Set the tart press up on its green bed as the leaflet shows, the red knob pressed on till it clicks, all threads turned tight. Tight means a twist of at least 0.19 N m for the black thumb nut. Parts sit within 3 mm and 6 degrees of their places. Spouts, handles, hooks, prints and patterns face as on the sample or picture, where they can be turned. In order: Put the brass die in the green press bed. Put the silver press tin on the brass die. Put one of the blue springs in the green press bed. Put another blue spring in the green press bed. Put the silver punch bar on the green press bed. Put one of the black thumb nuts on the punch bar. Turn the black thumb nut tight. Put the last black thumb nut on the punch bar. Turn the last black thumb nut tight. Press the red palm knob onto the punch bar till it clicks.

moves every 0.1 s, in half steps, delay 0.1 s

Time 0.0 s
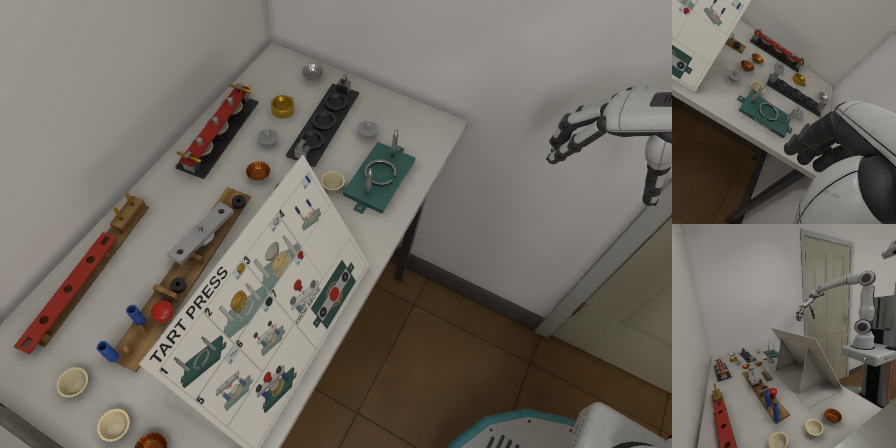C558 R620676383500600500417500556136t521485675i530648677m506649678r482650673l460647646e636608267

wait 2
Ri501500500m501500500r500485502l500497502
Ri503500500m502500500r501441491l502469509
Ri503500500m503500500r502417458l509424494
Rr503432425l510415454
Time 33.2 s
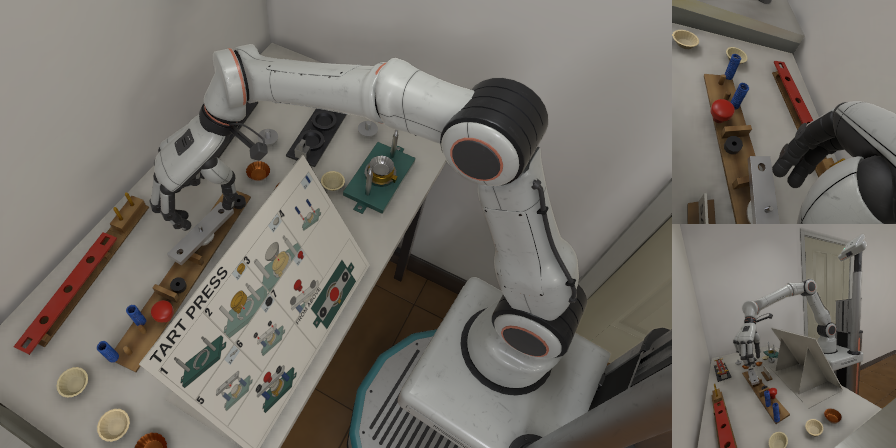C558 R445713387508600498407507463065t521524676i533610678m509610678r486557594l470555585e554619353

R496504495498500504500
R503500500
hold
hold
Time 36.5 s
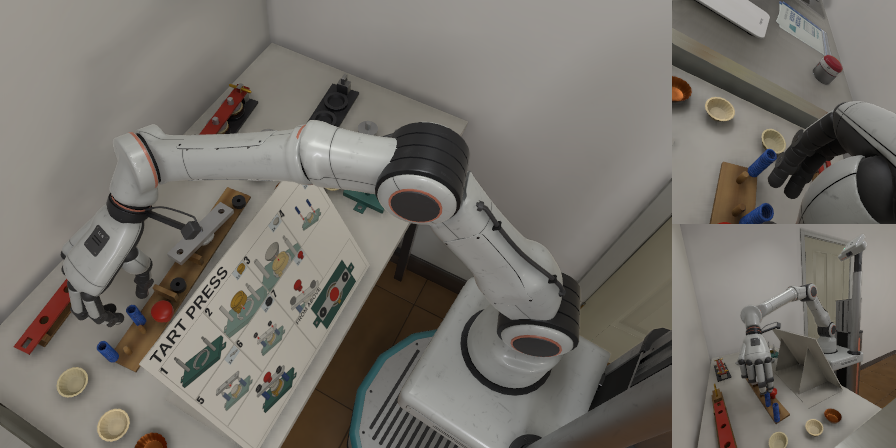C558 R416719343497600497430496429036t521538676i533595678m509595678r486557594l470555585e534629346

R503530500
R503524500
R503514500
R503506500
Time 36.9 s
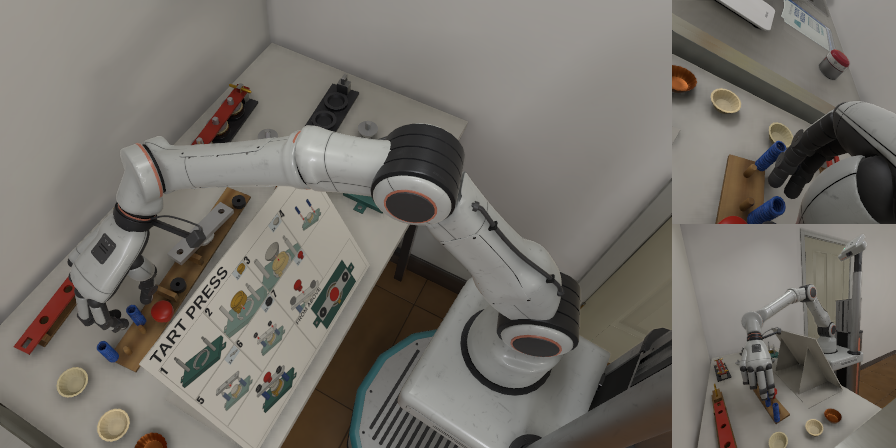C558 R417725343497600497430496429036t521538676i533595678m509595678r486557594l470555585e533630346

R503500500
hold
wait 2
Rt500503500i500497500m500497500
Rt500508500i500491500m500492500
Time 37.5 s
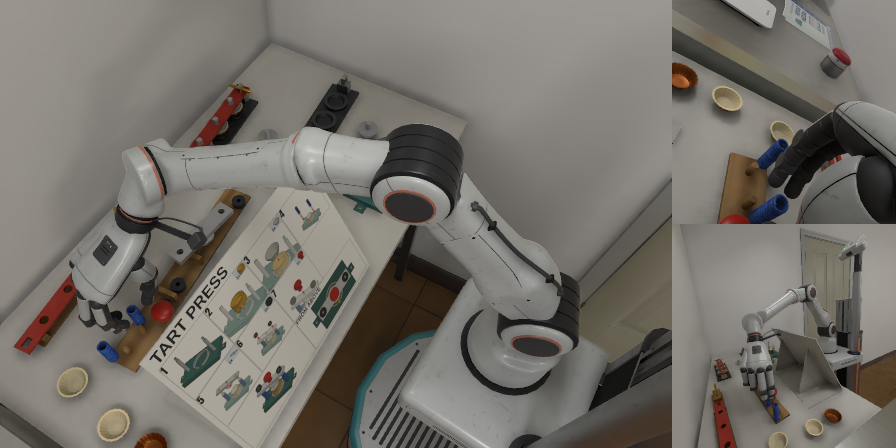C558 R417726343497600497430496429036t521538676i533595678m509595678r486557594l470555585e533630346

Rt500512500i500488500m500488500
Rt500501500i500499500m500499500
Rt500505499i500497499m500497499r500500497l501500498
Rt500503500i500497500m500497500r499500500l501500500
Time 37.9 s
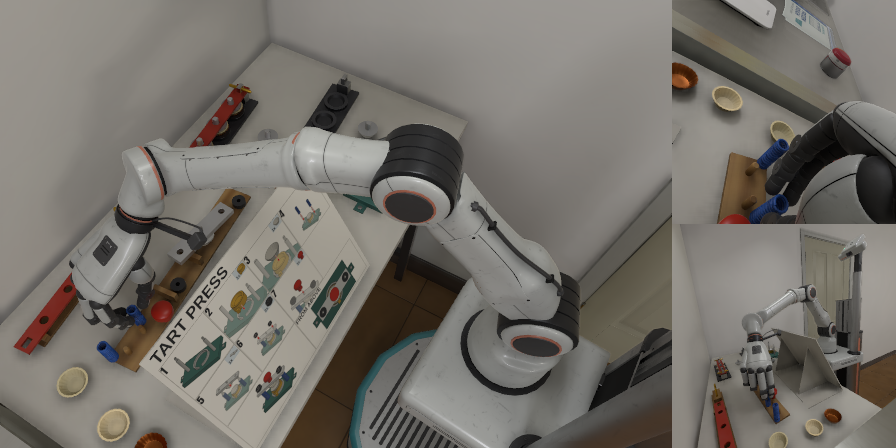C558 R417726343497600497430496429017t521547677i533585678m509586678r486557594l470555585e533630346

Rt500503500r500500501
Rt500500501i500501500m500501500l500500501
Rt500502499i500499499m500500499r500500499l500500499
Rt501507498i499498499m500498499r500500496l500500496
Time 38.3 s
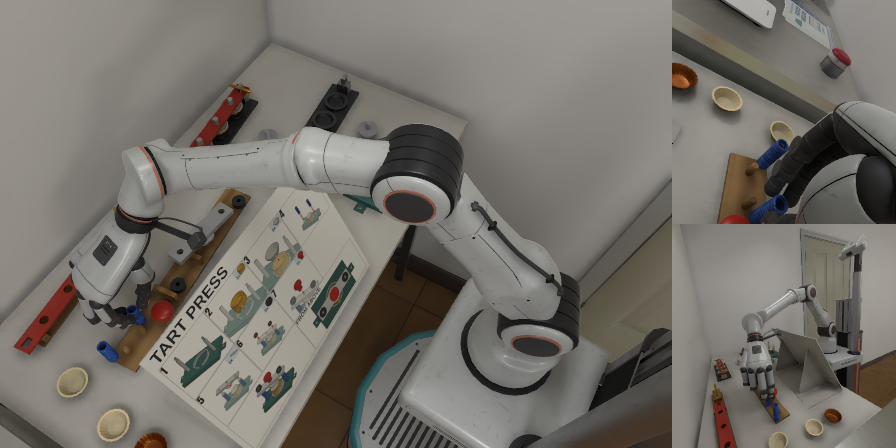C558 R417726343497600497430496429015t521548677i534584678m509584678r486557594l470555585e533630346

R504496502t501506498m500497499r500500496l501501496
R505484506t500504499i500497499m500497499r500500496l501501496
R509470516t500502499r500500496l501501496
R519458538r500500496
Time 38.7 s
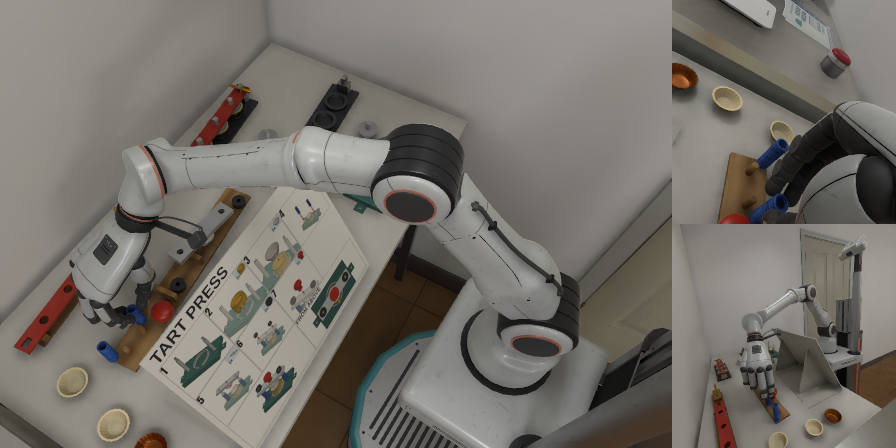C558 R417725344497600497430496429013t522550676i533584678m509584678r486557589l470556580e533630346

R529452561500502500500t500503499r500501496l500501497
R538450577t500504499
R544456582t500505499r499501498l500501498
R551458587500502500500t500506499m500497499r499501498l500501498
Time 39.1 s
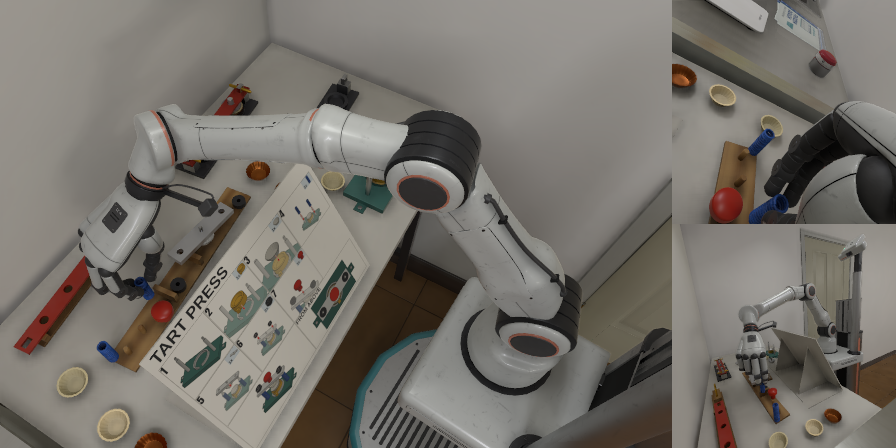C558 R422716355496600497429496430013t522549676i534583677m509584677r486557585l470557576e538627349

R555464586r500501497l500501498
R558466584500502497500r500501497l500501498
R563470583500504497500i499497500r500502498l500501498
R567470579r500502498
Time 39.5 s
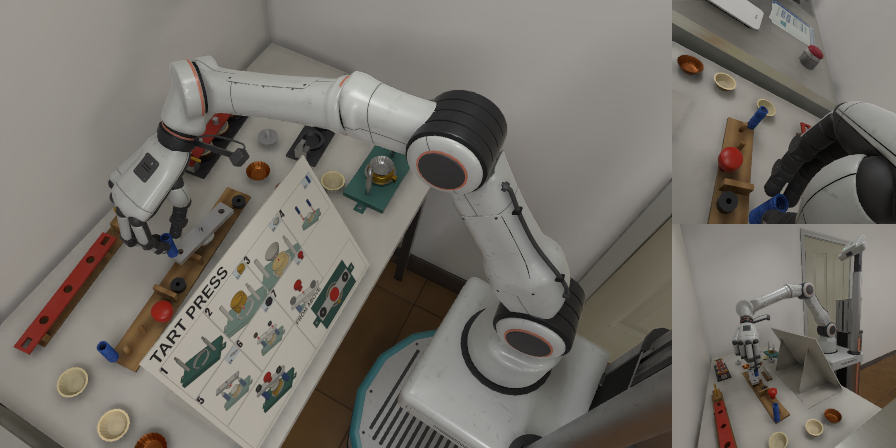C558 R433708374496600497428495431012t522550676i534583677m509584677r486558581l469559574e545624354

R571472577500502497500
R573474573500502497500
R579476571500502497500
R584476565500502497500
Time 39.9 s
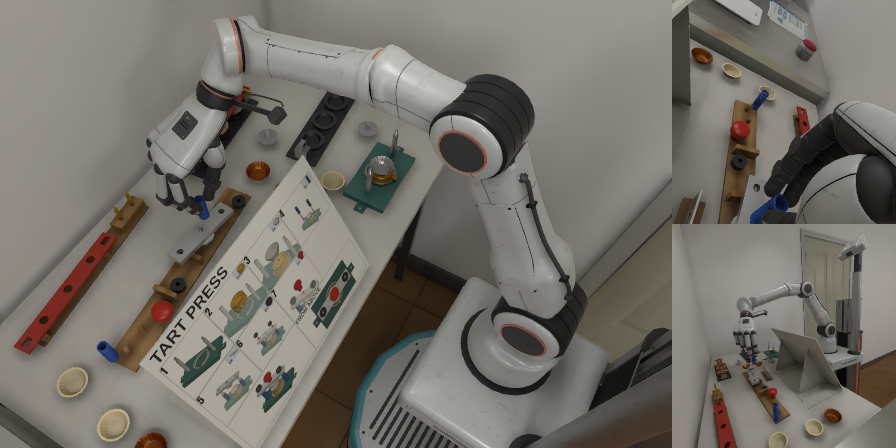C558 R448703390496600497427495432012t522550676i533582678m509584677r486560580l469559572e553621358

R589478561500504497500
R592480556
R591482551500502497500
R595484546500502497500
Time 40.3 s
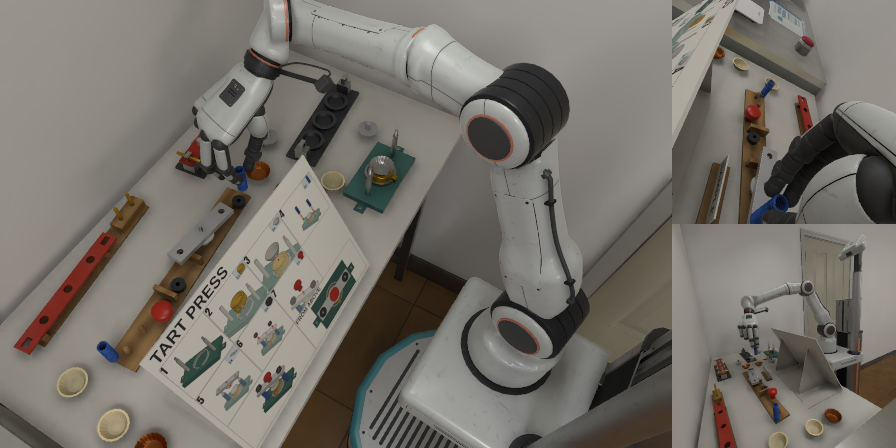C558 R466698404495600497425495434012t522550676i533582678m509584677r486560580l469559572e562618359

R600484542500502497500
R602488536499502498500
R603490530500502497500
R604494524500502497500
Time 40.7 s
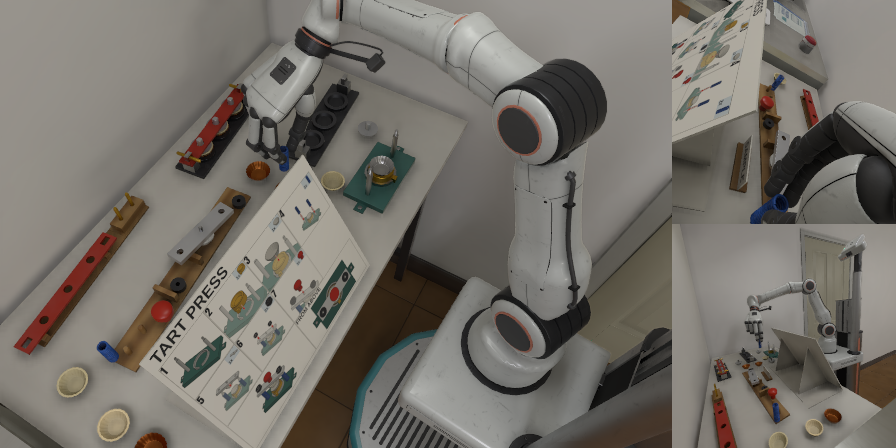C558 R487695413495600498424494436012t522550676i533582678m509584677r486560580l469559572e570614357

R606496520499502496500
R606502515499502496500
R606506510499502496500
R598514506499502498500
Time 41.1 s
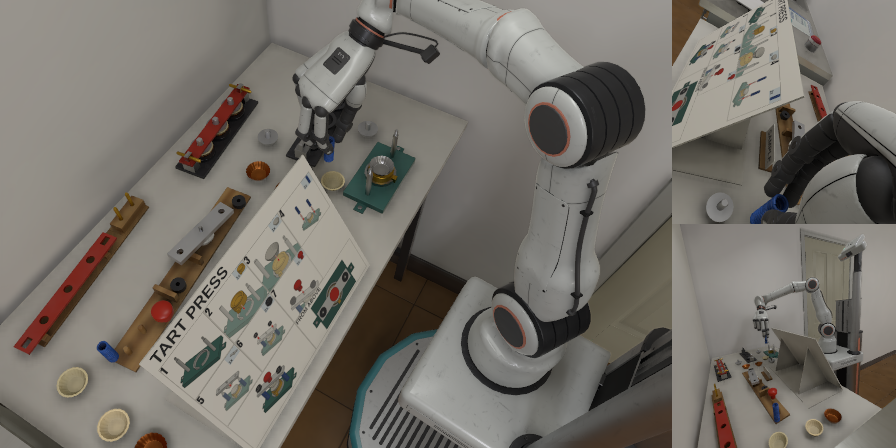C558 R506694418495600498423495437012t522550676i533582678m509584677r486560580l469559572e578612353

R584522505499502498500
R557526499
R530526500499500496500
R510516500
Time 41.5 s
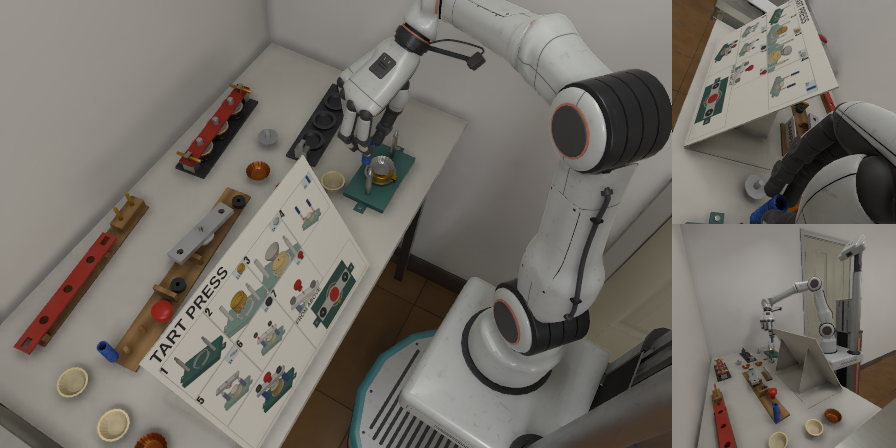C558 R526699419494600498421494439012t522550676i533582678m509583677r486560580l469559572e583611350

Rt499504499r499501500
Rr499500501l501499501
Rr500500502l501499502
R502500499l501499502
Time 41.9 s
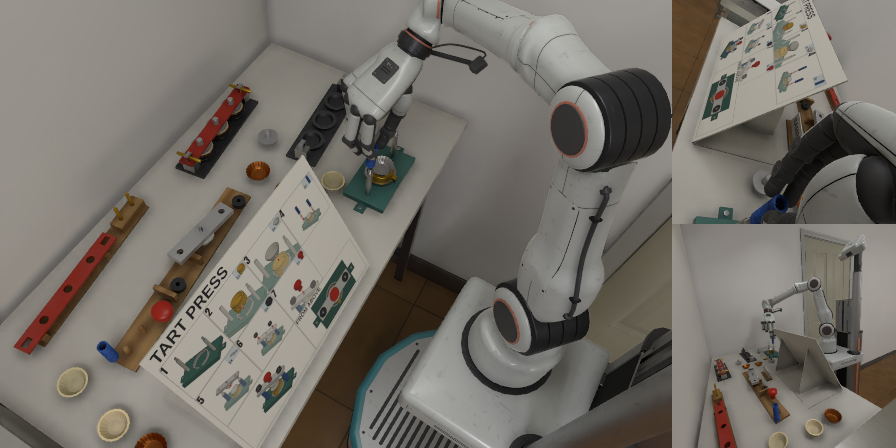C558 R528701419496600498421495438012t521549676i533582678m509583677r486560580l469559573e583611351

hold
R500500497
R499500496
Rr500499501l501500501
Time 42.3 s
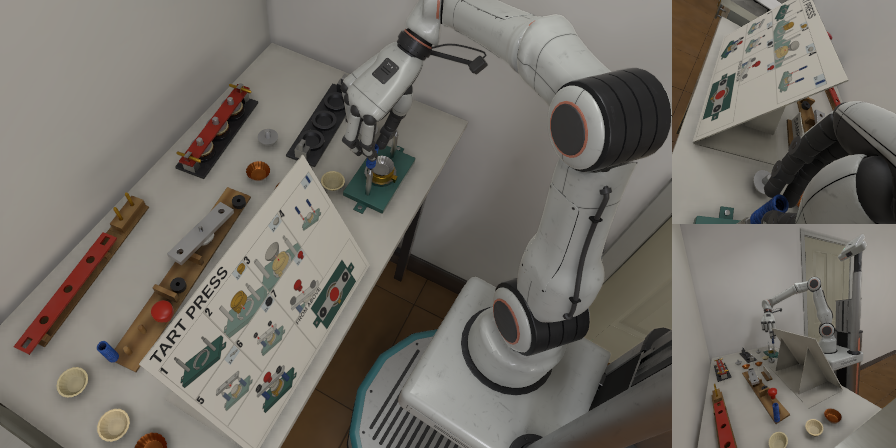C558 R528701419496600498421495438012t521549676i533582678m509583677r486560582l469558574e583611351

hold
hold
R500504500499500498500
R500512500496500498500
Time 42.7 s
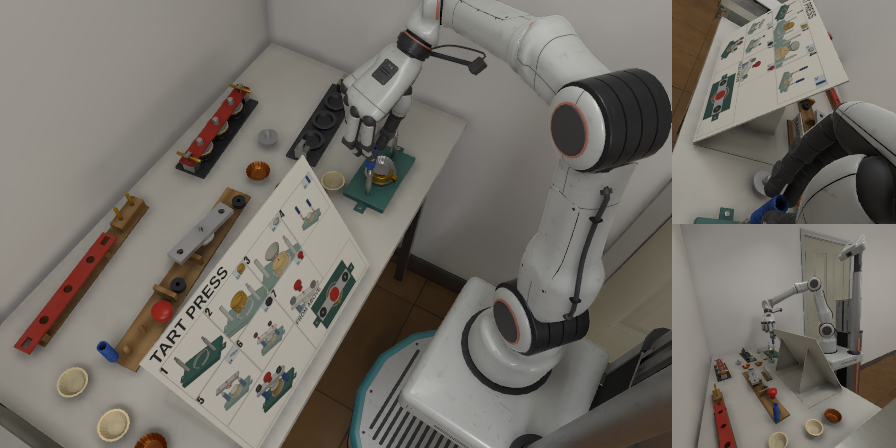C558 R527701419496600497421495438012t521549676i533582678m509583677r486559583l470558575e583611350

R500518500496500498500
R502524499
R500530497
R502538499
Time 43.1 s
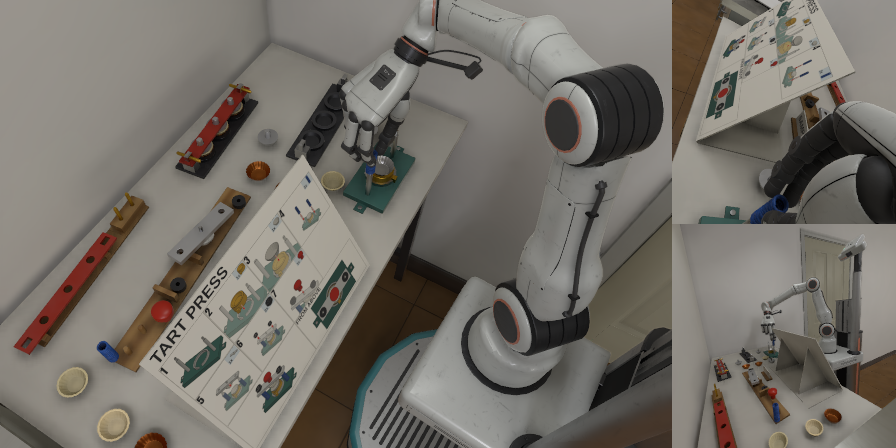C558 R527706419498600495421495439012t521549676i533582678m509583677r486559583l470558575e582611353

R502548499
R502554499
R502556499t500505499
R500550497i500497499r499501499l500500499
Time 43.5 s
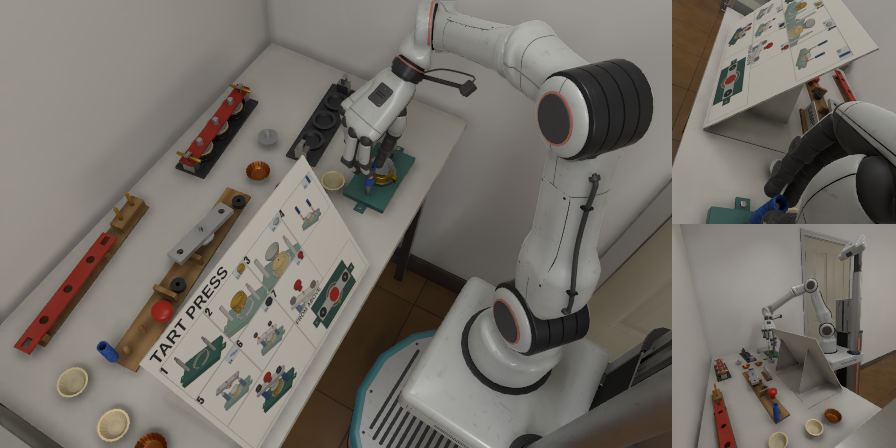C558 R528717419498600495421495439012t521549676i533582678m509583677r486559583l470558575e581613356

R502538499t501507498r499501498l500501498
R502522499r499501497
R502508499i499496499m499496499l500501498
Rt500505499i499497499
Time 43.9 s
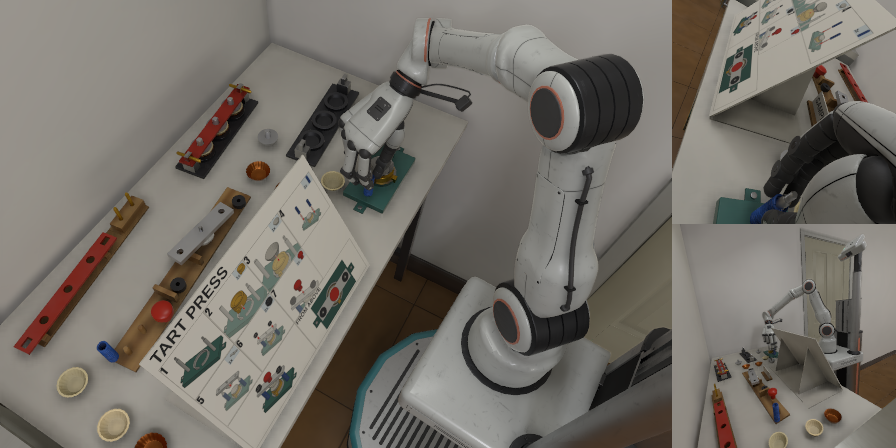C558 R528725419498600495421495439011t522550676i534582678m509584678r485560581l469559573e580614360

Rt500504499m500497499r500500501l501499501
hold
Ri500498499r500500502l501499502
hold
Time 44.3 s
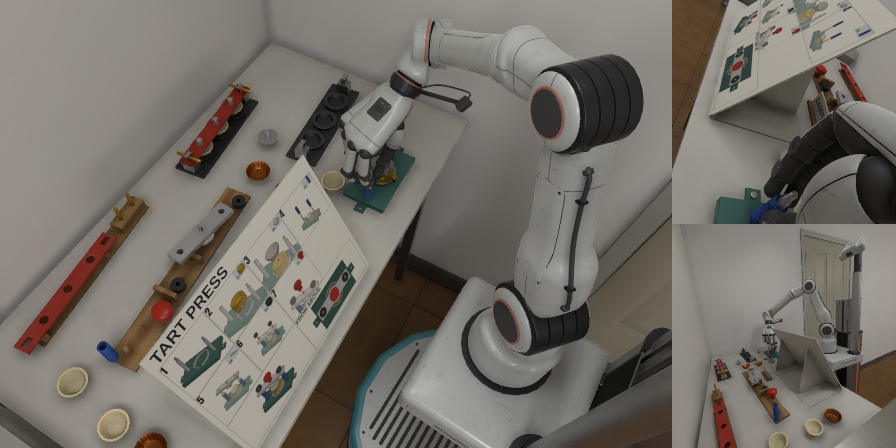C558 R528724419497600495421495439012t521549677i534581678m509583678r485560582l469558574e580614360

R500498500
hold
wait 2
Rt500502500i500499500m500499500
Rt500501500i500500501m500499500
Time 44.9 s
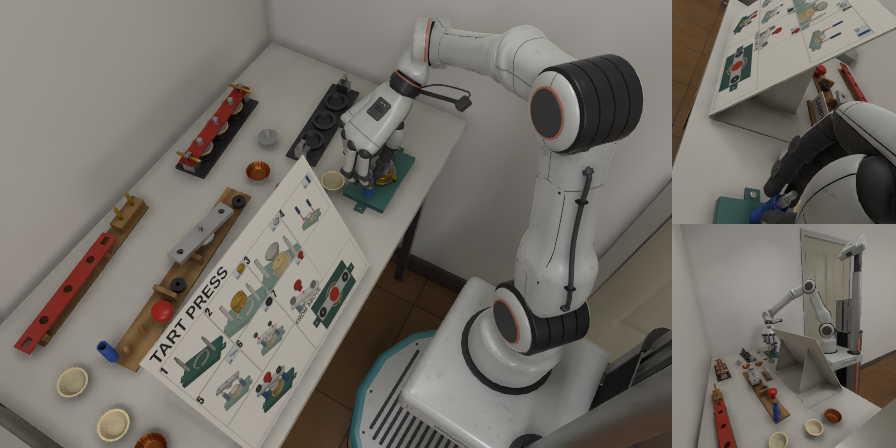C558 R527724419497600495421495439012t522549677i534581678m509583678r485560583l469558575e580614360

Rt500499500i500501500m500501500
Rt500498500i500502500m500502500
Rt500498499i500503499m500503499
Rt500497500i500503500m500503500
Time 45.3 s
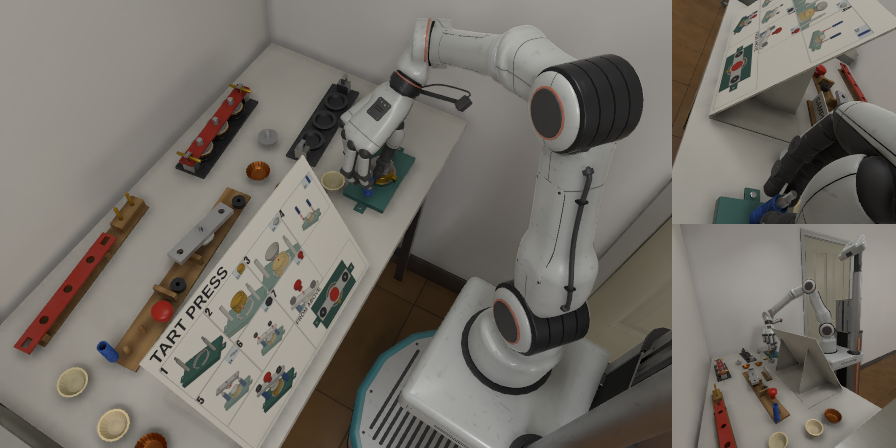C558 R527724419497600495421495439015t522548677i534583678m509585678r485560583l469558575e580614360

Rt500492500i500509500m500508500r500498503l501498503
Rt500491500i500510500m500509500r500497505l501498506
Rr500499504l500499505
Rr500500503l500500504
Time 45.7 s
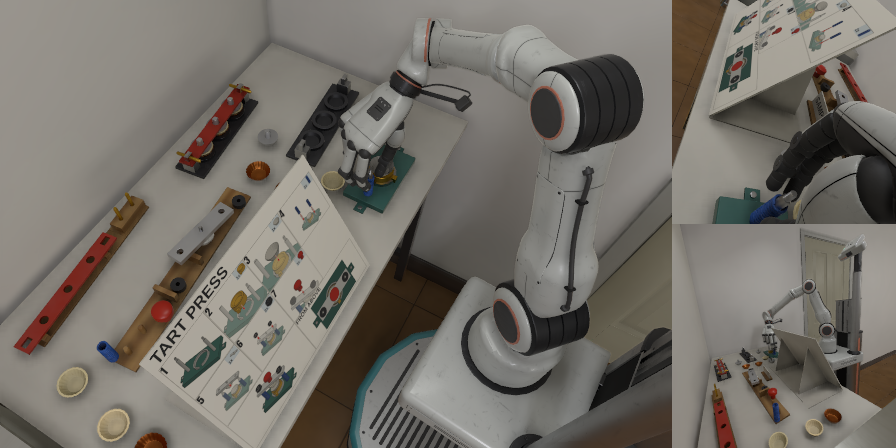C558 R527724419497600495421495439030t521540677i534592678m509592678r486558586l470556578e580614360

Rr500500503
Rr500500503l501500502
R497492500r500500503l501500502
R490480503r500500503
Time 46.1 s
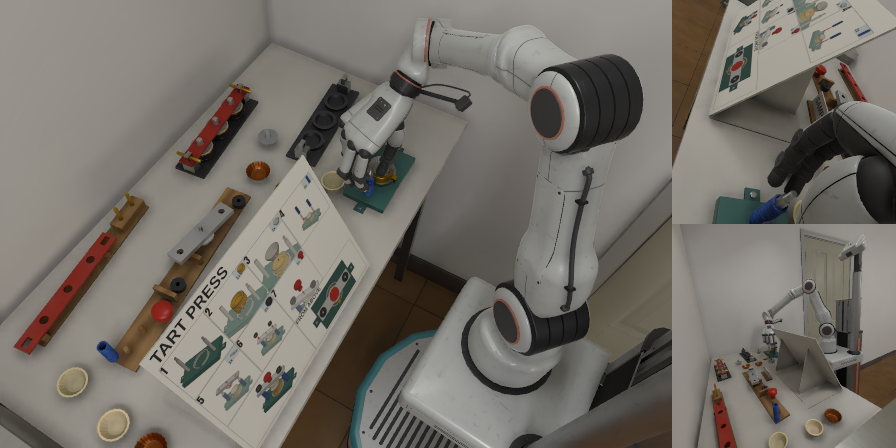C558 R527724419497600495421495439036t521538676i534595678m509595678r486558590l469556582e580614360

R472468509l501499502
R448460514500498500500r500499502
R427460513
R410462510500496500500
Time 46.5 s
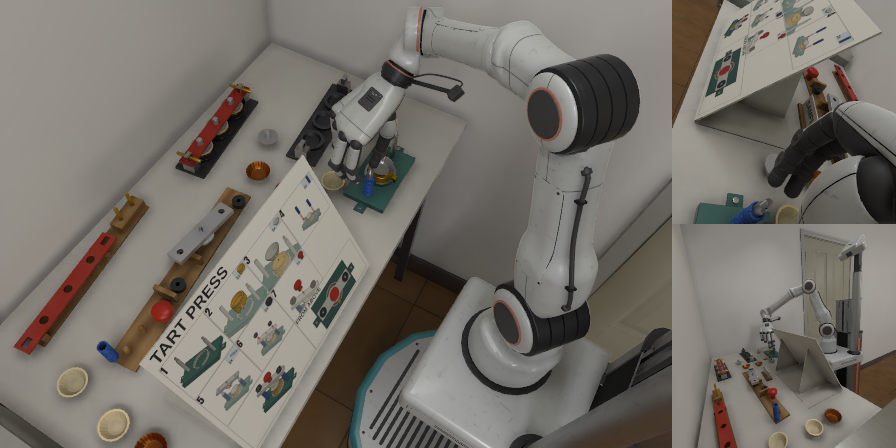C558 R521718421498600495422495438036t521537676i534595678m509595678r486557593l470555585e578614360

R401468502
R398474494501496502500
R399478486502496503500
R402482479502496503500
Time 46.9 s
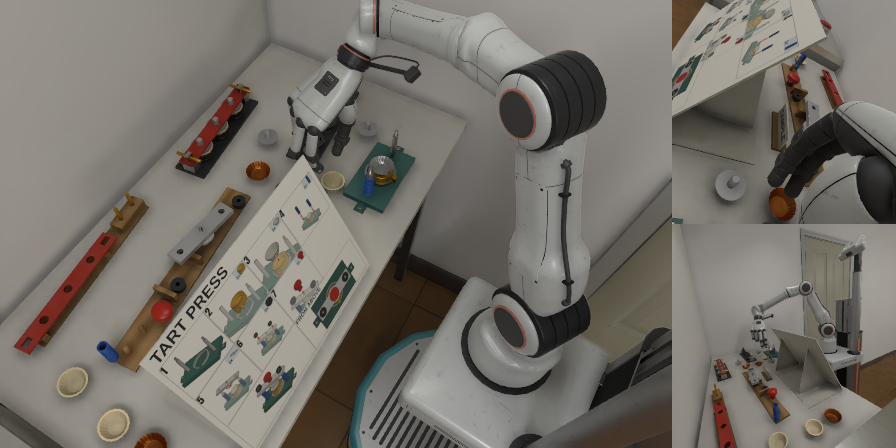C558 R501711422499600495423496436036t521537676i534595678m509595678r486557594l470555585e571617364

R403484471502496503500
R404486462501496502500
R405488454501496502500
R410490450501496504500
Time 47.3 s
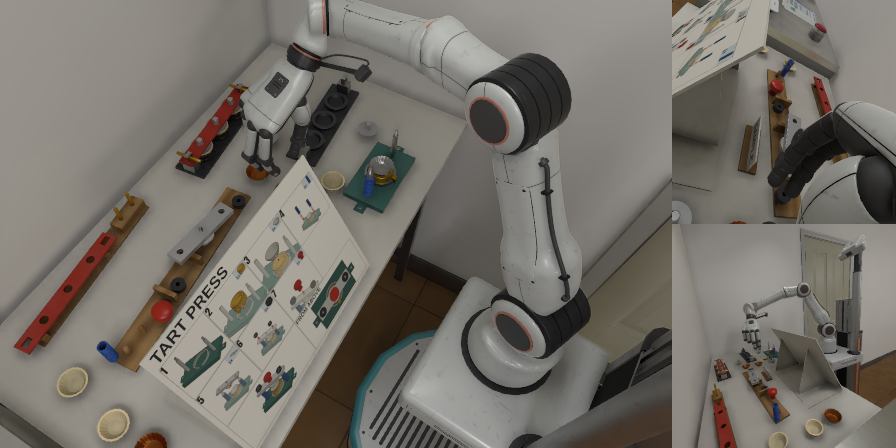C558 R479708416499600496426497433036t521537676i534595678m509595678r486557594l470555585e562620366

R413492445501496504500
R416494438501496504500
R421498432501494504500
R425498427
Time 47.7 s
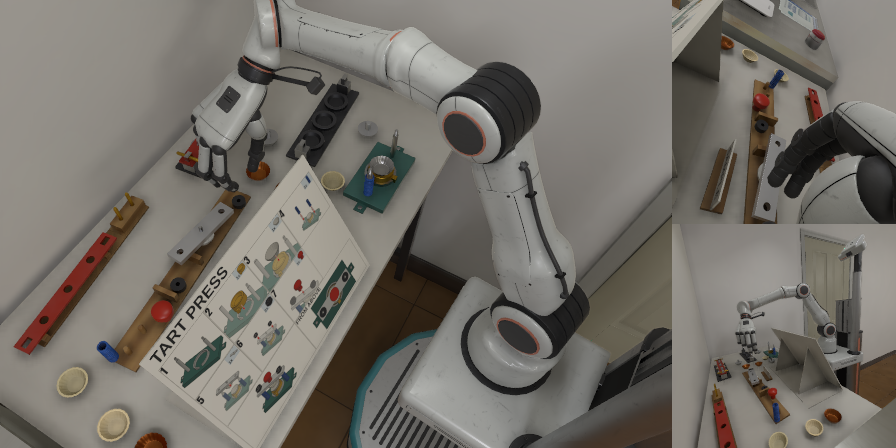C558 R460707405499600496428497431036t521537676i534595678m509595678r486557594l470555585e554623364

R428498424501496502500
R433498421501496502500
R437502417500494503500
R439502413501494504500
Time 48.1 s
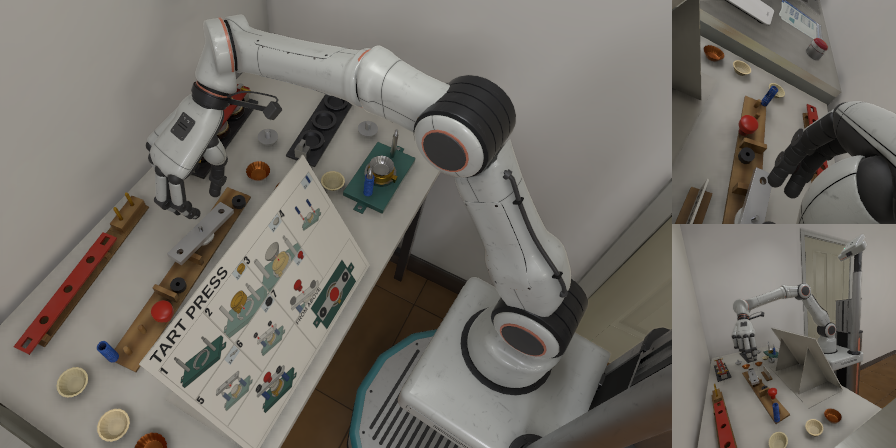C558 R444707388500600497431498428036t521537676i534595678m509595678r486557594l470555585e547625360

R442504413
R445504411500496503500
R448506411500496503500
R451508409500496503500
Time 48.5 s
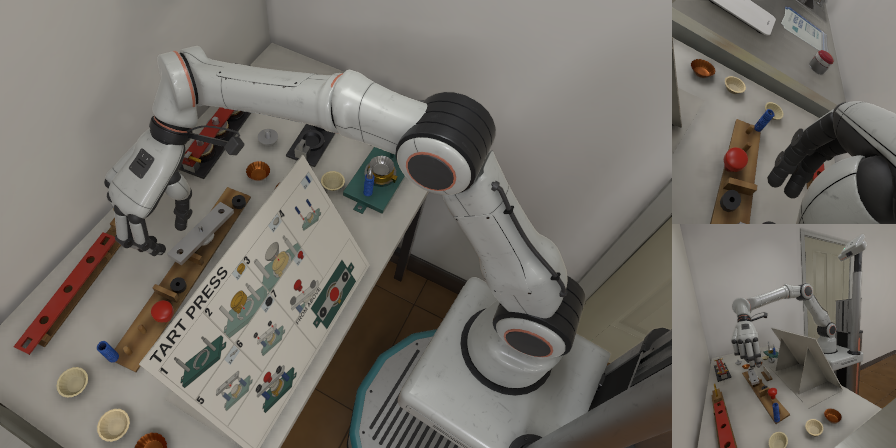C558 R431707370499600497433498425036t521537676i534595678m509595678r486557594l470555585e541627354

R453510408500496503500
R455510407500494503500
R457514407
R457516407500496503500
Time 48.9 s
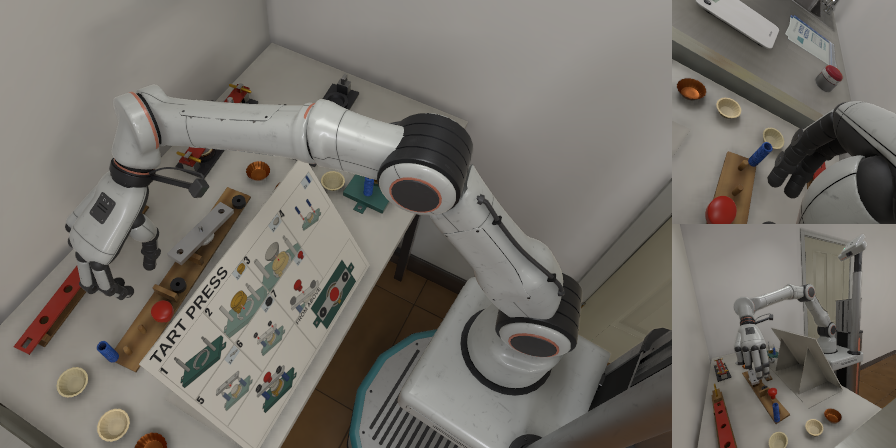C558 R420710350500600498436498423036t521537676i534595678m509595678r486557594l470555585e534630348

R459518413500496503500
R461522422500496503500
R470524440
R481524464498498504500
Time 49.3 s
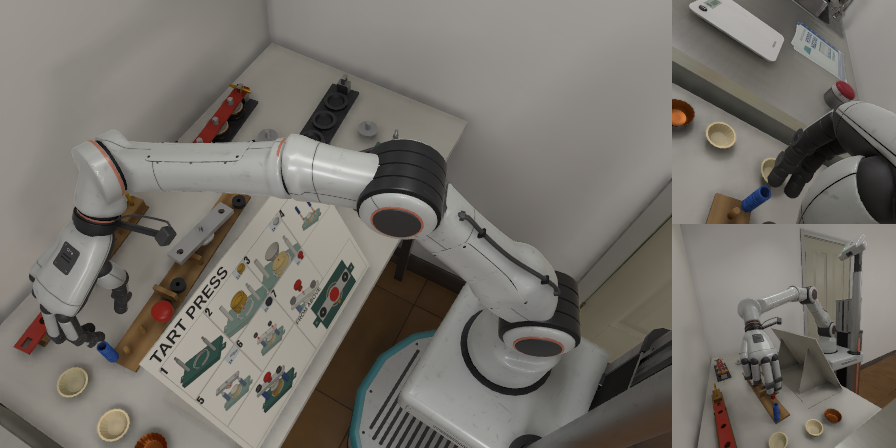C558 R410714331500600498439498421036t521537676i534595678m509595678r486557594l470555585e527634342

R492516486
R499508496
hold
hold
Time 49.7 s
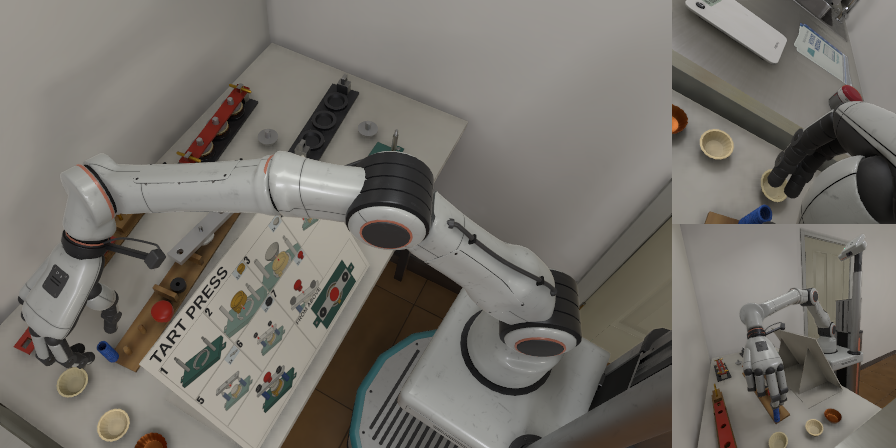C558 R407718326498600497440497420036t521537676i534595678m509595678r486557594l470555585e525637341

hold
hold
hold
R505498504
hold
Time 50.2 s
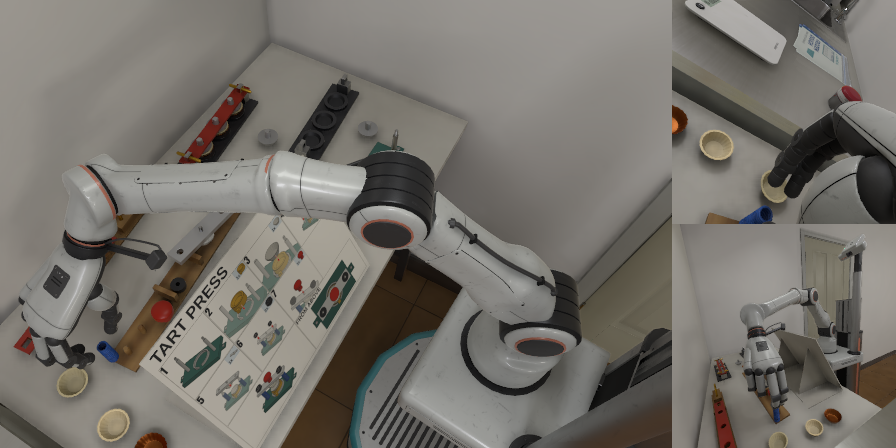C558 R407718326498600497439496420036t521537676i534595678m509595678r486557594l470555585e525636341

hold
hold
R501508502
R500520500
R501530502
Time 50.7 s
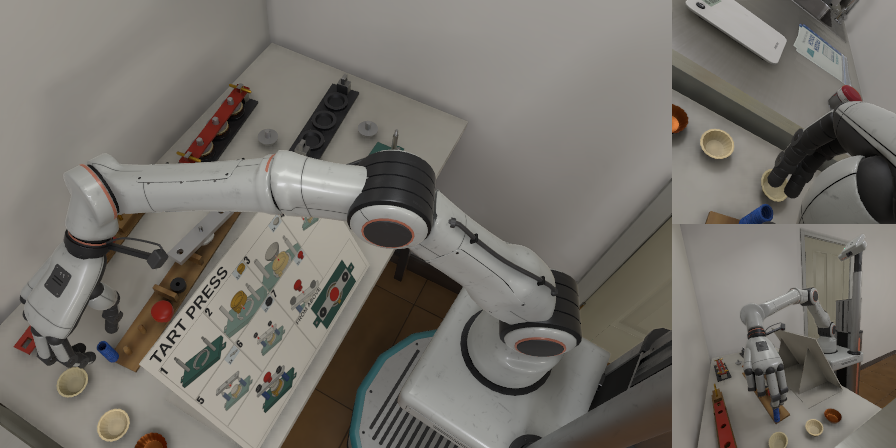C558 R407719326498600497439496420036t521537676i534595678m509595678r486557594l470555585e525636341

R503530500
R503524500
R503516500
R503508500
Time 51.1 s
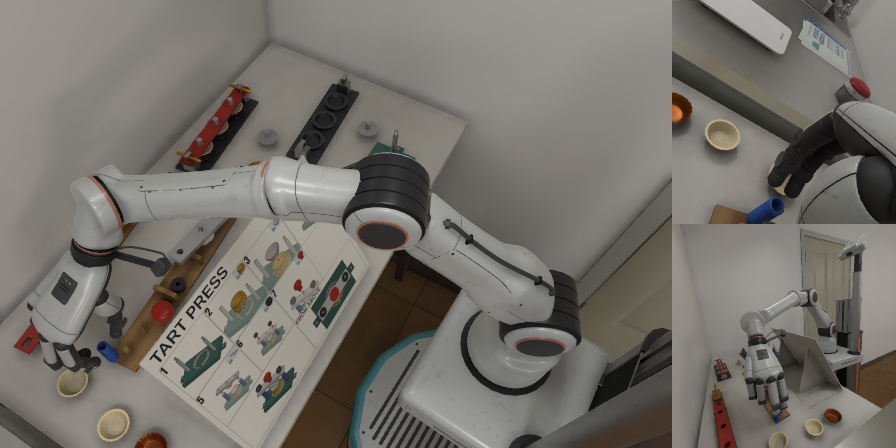C558 R407725326498600497439497420036t521537676i534595678m509595678r486557594l470555585e524638341

hold
hold
hold
Rt500505500i499496500m500495500
Rt500510500i499490500m500489500
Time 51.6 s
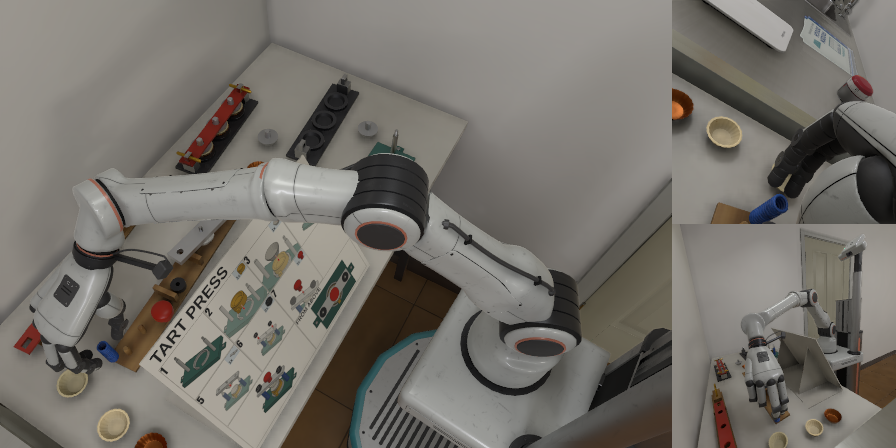C558 R407727326498600497439496420036t521538676i534595678m509595678r486557594l470555585e523638341

Rt500511500i500489500m500489500
Rt500501500i500501500m499500500
Rt500504499i500499499m500499499r500501498l500501498
Rt500502500i500496500m500497500r500501500l500501500
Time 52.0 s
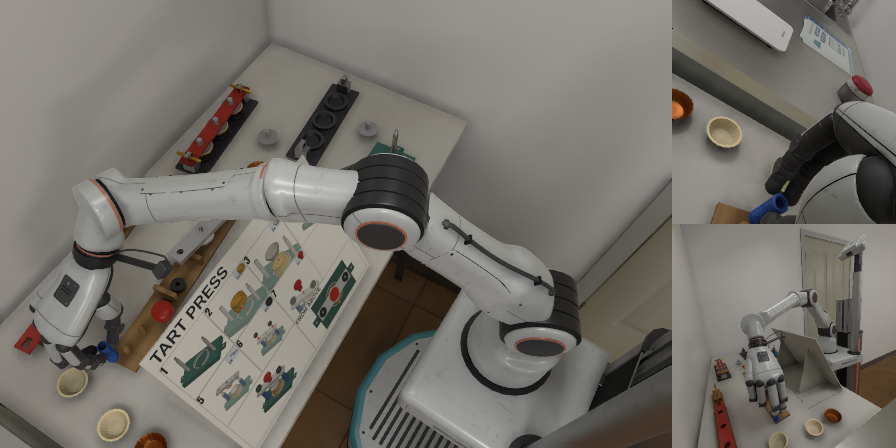C558 R407727326498600497439496420020t521546676i534588678m509587678r486557594l470555585e523638341

Ri500497500m500496500r500500501
Rt500502501i500497501m500497501l500499501
Rt500502500i500501500m500501500r500499500l500499500
Rt500505498i499499499m500499499r500500496l501500496
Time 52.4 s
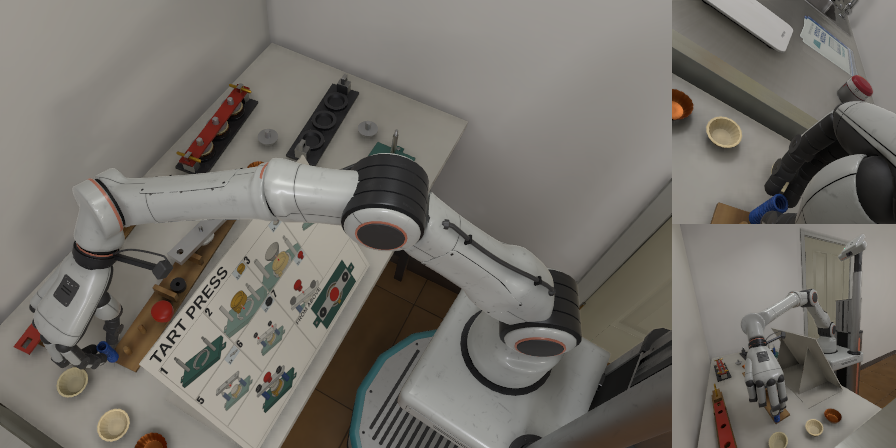C558 R407726326498600497439496420014t522549677i534584678m509583678r486557594l469555585e523638341

R504492505
R507478512500502500500t500505498i499496499m500496498r500500496l501501496
R513464530500506500500t500504499m500496499r500500496l501501496
R524456555500510500500r500500496
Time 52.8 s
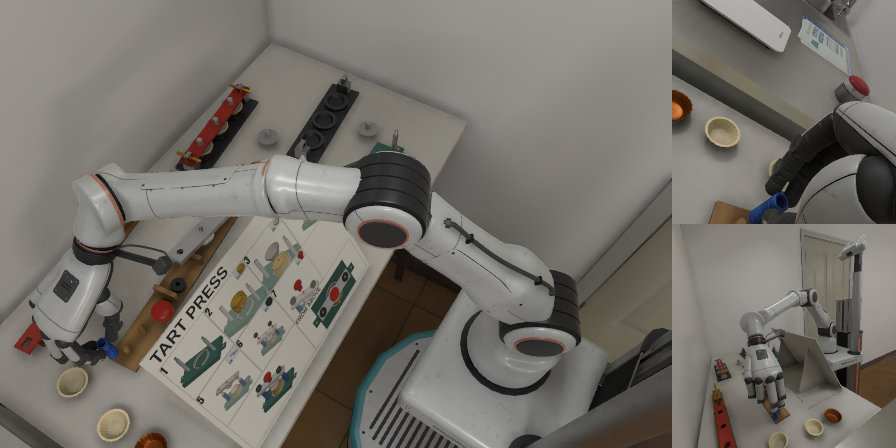C558 R408724328498600497439497421012t522551676i533584678m509583677r486557589l470556580e524638342

R535454573500514500500r500501496l500501497
R547458582500516500500t500505499r500501496l500501497
R555462586502518499500t500506499r500501496l500501497
R558464587502518499500l500501497
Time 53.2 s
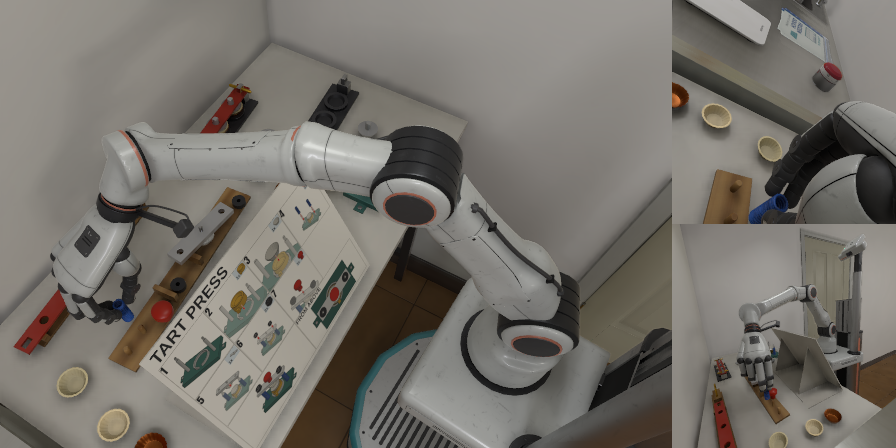C558 R416715344497600497430496428012t522550676i533583678m509582677r486558584l470558576e532630345

R562468586502518499500r499501497
R568472584502518499500r499502498l500501498
R571472581500520497500
R572472579500520497500
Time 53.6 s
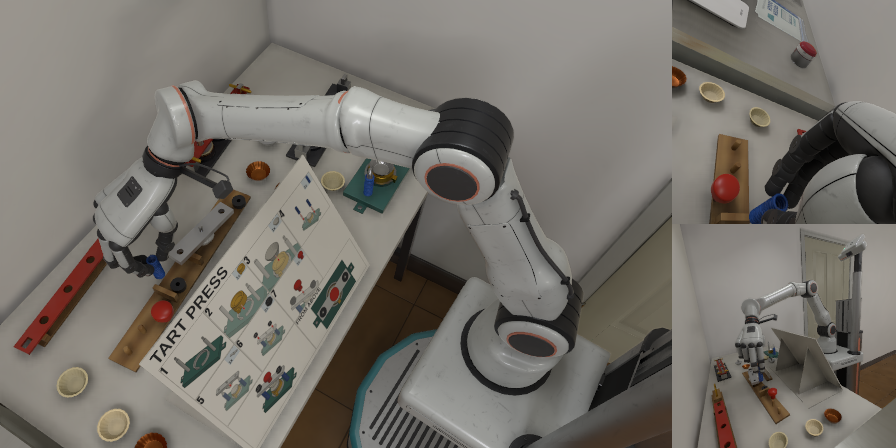C558 R429709362496600498421496439011t522550676i533583678m509583678r486559581l469559573e545622348

R575476579502520499500r500502499
R577478575502518499500
R580478573500518497500
R581478571500520497500
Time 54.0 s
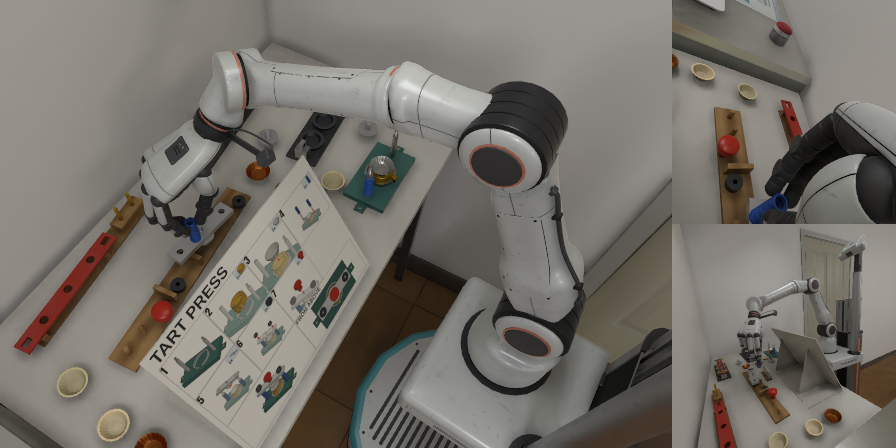C558 R445704379496600498413496452011t522550676i533583678m509583678r486561580l469559572e558616349

R583480570500520497500
R583482567500520497500
R585482566500520497500
R587482565502518499500
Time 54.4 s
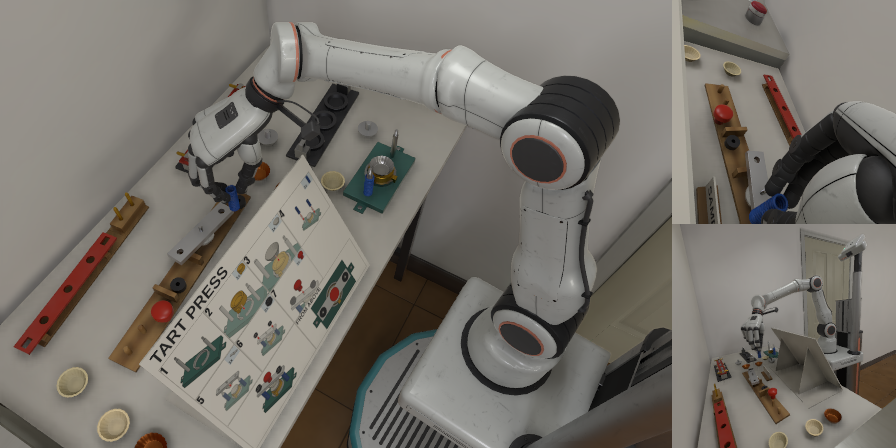C558 R462700394496600498406496466011t522550676i533583678m509583678r486561580l469559572e569612347

R588484564503518498500
R590486563502520496500
R589488561500520497500
R591488561500520497500
